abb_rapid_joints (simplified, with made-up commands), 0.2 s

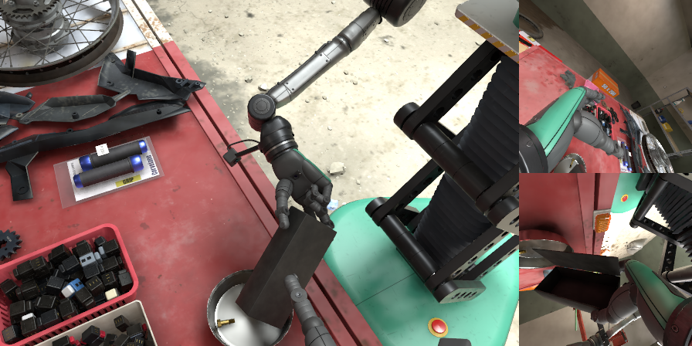R joints 4 13 -14 77 84 -75 130, 398 -22 166, 46 88 5, -63 37 -69, 69, tips 15 4 125, 24 88 125, 6 88 126, -10 43 56, -22 42 51. L joints 14 22 -6 89 88 -40 24, 574 137 359, 18 -97 -14, -97 -20 13, 96, tips 15 12 123, 21 -106 124, 4 -106 125, -13 -107 122, -28 -104 102. Torso joints 277. Camera 652 301 841, -29 -54 -79, -88 47 0
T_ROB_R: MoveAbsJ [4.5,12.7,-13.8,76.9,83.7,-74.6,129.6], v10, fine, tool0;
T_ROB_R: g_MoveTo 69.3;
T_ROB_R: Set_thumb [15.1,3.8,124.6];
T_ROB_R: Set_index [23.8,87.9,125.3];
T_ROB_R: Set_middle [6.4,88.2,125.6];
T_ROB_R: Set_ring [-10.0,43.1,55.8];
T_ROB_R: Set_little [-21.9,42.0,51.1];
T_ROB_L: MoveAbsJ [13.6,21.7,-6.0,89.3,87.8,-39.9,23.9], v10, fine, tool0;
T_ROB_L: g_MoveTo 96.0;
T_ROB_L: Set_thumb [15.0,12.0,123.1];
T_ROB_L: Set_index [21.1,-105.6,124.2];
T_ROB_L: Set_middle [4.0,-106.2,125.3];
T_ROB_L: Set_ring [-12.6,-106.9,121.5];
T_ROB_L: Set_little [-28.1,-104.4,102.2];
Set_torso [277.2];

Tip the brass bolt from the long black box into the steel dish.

T_ROB_R: MoveAbsJ [5.9,15.0,-17.8,82.9,76.8,-74.6,135.6], v150, fine, tool0;
T_ROB_R: g_MoveTo 54.7;
T_ROB_R: Set_thumb [14.9,14.7,124.6];
T_ROB_R: Set_index [23.4,81.7,125.4];
T_ROB_R: Set_middle [6.3,83.5,125.0];
T_ROB_R: Set_ring [-10.3,42.5,55.8];
T_ROB_R: Set_little [-21.2,41.2,51.0];
